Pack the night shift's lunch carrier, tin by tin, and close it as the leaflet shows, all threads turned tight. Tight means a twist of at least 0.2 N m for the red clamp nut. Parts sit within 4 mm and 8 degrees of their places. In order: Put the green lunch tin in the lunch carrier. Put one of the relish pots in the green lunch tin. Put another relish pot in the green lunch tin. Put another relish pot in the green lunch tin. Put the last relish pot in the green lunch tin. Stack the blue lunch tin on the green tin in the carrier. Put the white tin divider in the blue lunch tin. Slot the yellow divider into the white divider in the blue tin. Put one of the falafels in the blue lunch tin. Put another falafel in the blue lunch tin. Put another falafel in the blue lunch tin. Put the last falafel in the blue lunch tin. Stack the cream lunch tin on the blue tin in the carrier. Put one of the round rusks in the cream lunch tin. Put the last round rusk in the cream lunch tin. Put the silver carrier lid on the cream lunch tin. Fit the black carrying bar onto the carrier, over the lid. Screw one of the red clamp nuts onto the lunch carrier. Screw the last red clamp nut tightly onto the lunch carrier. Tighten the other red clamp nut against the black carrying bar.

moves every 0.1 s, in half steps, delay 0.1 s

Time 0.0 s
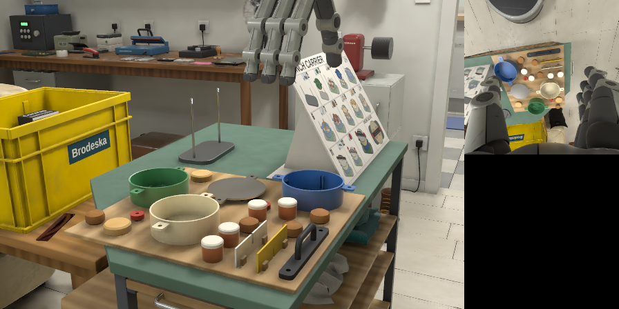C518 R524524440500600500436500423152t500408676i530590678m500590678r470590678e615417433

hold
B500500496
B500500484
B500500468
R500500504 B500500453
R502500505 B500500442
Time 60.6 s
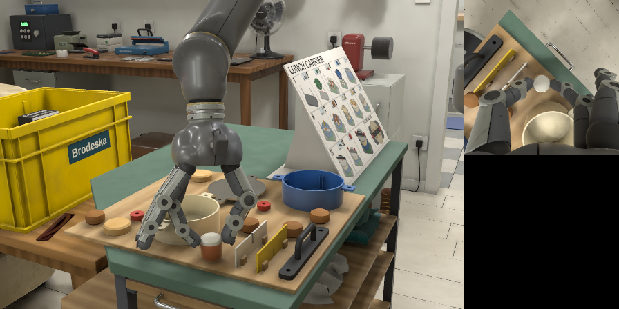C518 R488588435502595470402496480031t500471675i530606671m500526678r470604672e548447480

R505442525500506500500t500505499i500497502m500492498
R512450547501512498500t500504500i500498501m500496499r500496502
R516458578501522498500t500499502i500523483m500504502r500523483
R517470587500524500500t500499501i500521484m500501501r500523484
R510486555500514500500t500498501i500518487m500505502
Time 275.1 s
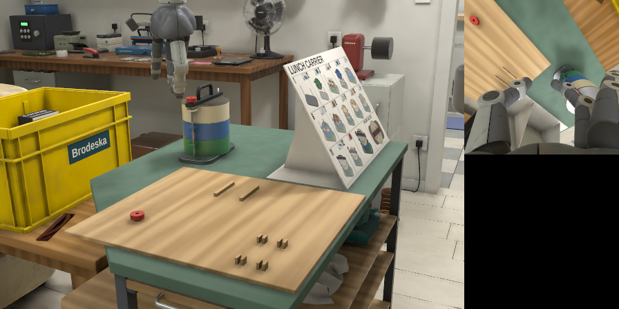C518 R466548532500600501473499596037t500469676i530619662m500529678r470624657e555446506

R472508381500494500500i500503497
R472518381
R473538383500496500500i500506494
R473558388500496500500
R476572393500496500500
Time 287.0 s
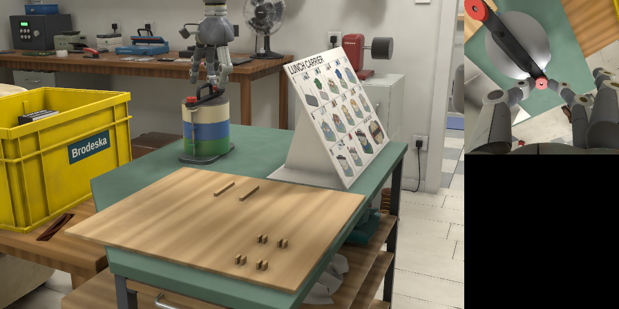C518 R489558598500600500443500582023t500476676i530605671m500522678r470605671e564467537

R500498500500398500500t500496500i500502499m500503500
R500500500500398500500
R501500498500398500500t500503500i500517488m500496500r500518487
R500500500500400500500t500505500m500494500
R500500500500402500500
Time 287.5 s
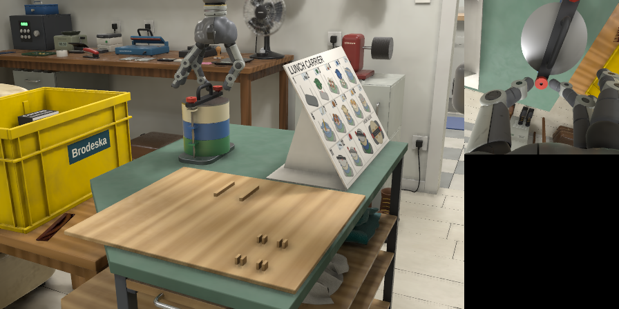C518 R489557598500600500400500498026t500473676i530616664m500523678r470616664e566467540

R501500498500426500500t500501500m500498499
R501504498500466500500t500503499i500500499m500495498r500500499
R500504500500516500500t500506497i500496503m500491496r500496504
R499502502500562500500i500493506m500491497r500493506e498502499
R499500502500590500500t500506498i500492506m500491497r500492506
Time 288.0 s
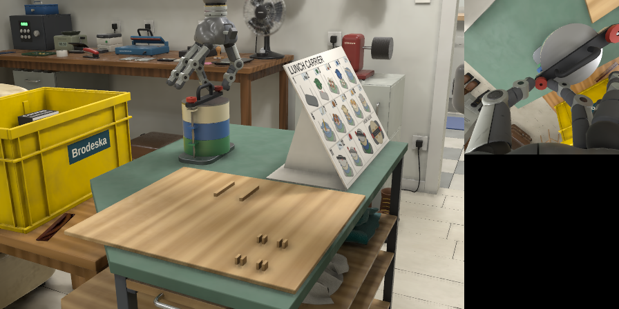C518 R489558598500600500405500469021t500476676i530622659m500520678r470622659e566468540

R499500502500600500500t500507498i500492506m500490497r500492506
R499500502500602500500i500492506r500492506
R500500500500602500500i500492505r500492505
R502500501500600500500i500492505r500492505
R502500501500600500500i500492505r500492505
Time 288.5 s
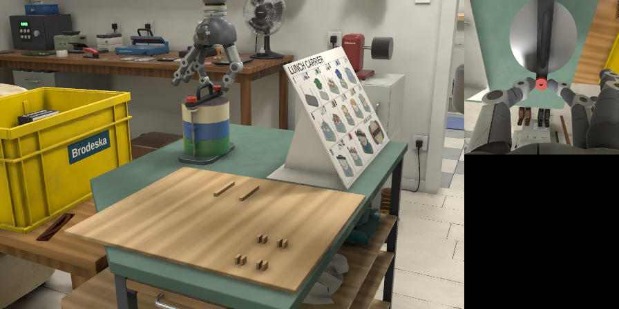C518 R489558598500600500420500560020t500476675i530609668m500520678r470610668e564467538

R502500501500600500500i500492505m500489496r500492505
R502500501500576500500t500504499i500496502m500493498r500496502
R502498501500498500500t500501500i500502499m500498500r500502499
R502496501500428500500t500499500i500505497m500501500r500505497
R501498498500402500500t500497500i500505497m500502500r500505497e513502516
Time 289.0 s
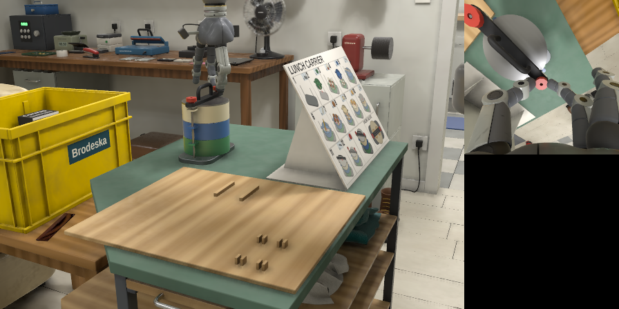C518 R489558599500600500453500588022t500476675i530604672m500521678r470604672e563467537

R499498497500398500500t500496500m500503500
R500500500500398500500
R498500499500398500500m500502500
R500500500500398500500t500504501i500518487m500495500r500517487
R501500498500400500500t500504500
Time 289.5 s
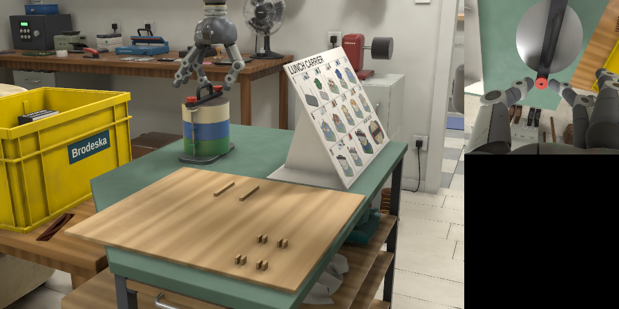C518 R489557598500600500400500510029t500472676i530607670m500524678r470608670e566468540

R501500498500408500500t500505500
R501502498501442498500t500502499m500497499
R500504500501484498500t500504498i500499500m500494497r500499501
R500504500500534500500t500506498i500494505m500489496r500495504
R500502500500576500500t500507498i500492506m500489496r500492506
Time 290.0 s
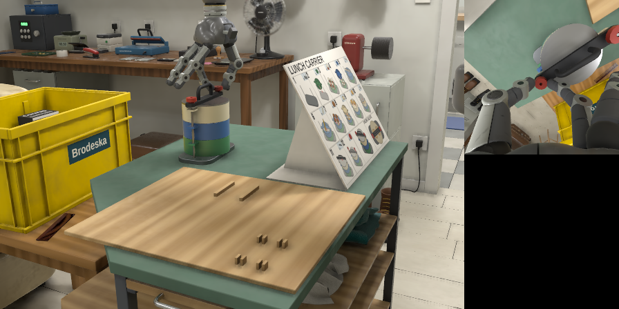C518 R489558598500600500408500460021t500475676i530623658m500520678r470623658e566468540

R500500500500596500500t500507498i500492506m500489496r500492506
R500500500500598500500i500492506r500492506
R500500500500598500500i500492505r500492505
R502500501499600502500i500492505r500492505e499494497
R502500501499600502500i500492505r500492505
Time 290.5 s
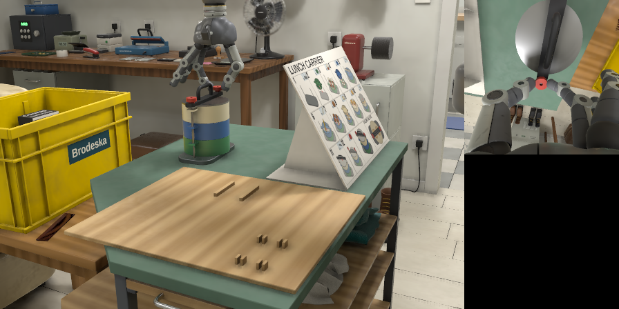C518 R489558598500600500412500548020t500476675i530611667m500520678r470611667e565467538

R502500501500600500500i500492505r500494504
R502500501500600500500i500492505r500494504
Rt500503499i500498501m500494498r500499501
R502498501500472500500t500501500i500504497m500499500r500503498
R500496500500416500500t500498500m500501500
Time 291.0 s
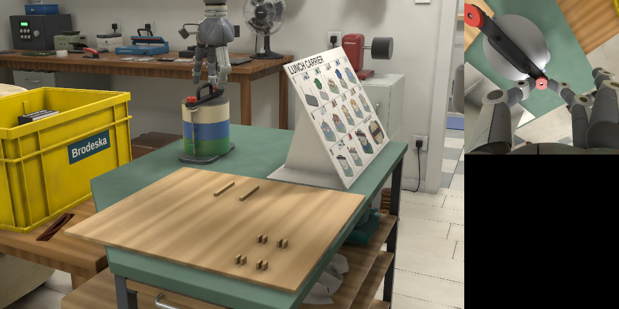C518 R489558598499600500463500593021t500476675i530602673m500521678r470604672e563467537

R500498500500398500500t500497500m500503500
R500498500500396500500t500496500i500502499m500503500
R499500497500398500500
R499500497500400500500t500500501i500507496m500499500r500506496
R501500498500400500500t500504501i500517488m500495500r500518488
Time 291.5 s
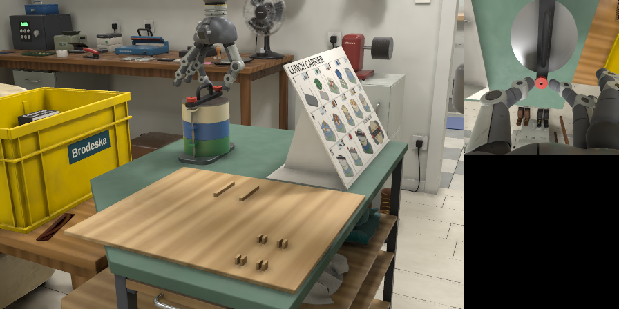C518 R489557598500600499403500523028t500473675i530608669m500524678r470607669e565468539

R500500500500402500500t500504500
R500502500500416500500t500505500m500496500e509506510
R500502500500452500500t500503499i500503497m500497499r500502498
R500504500500498500500t500506498i500496503m500493497r500498501
R498502499500550500500t500507497i500493506m500490496r500494505
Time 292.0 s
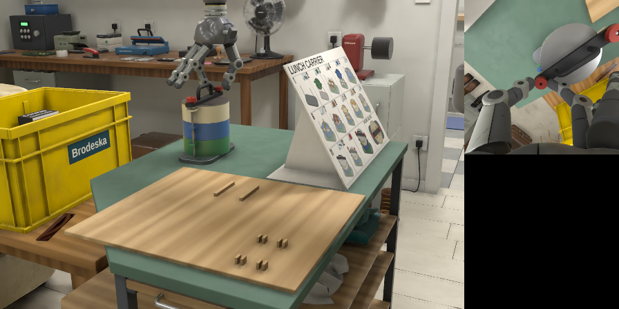C518 R489558598500600499410499457022t500475676i530623658m500521678r470622659e567468541

R500502500500584500500i500492506m500490496r500492506
R500502500500596500500t500507497i500492506m500490496r500493505
R500500500500598500500i500492506r500495504
R500500500500598500500i500492505
R502500501500600500500i500492505r500501499
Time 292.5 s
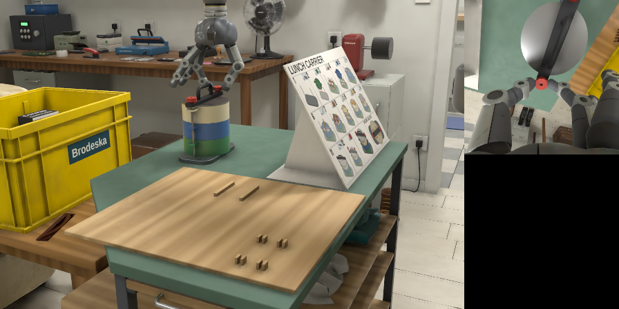C518 R489558598500600499407500536021t500476675i530612667m500520677r470608670e565467538

R502500501500600500500i500492505
R502500501500600500500i500492505r500499501e495498496
R502500501500600500500i500492505m500489496r500496502
R502500501500568500500i500492504r500495503
Rr500497502
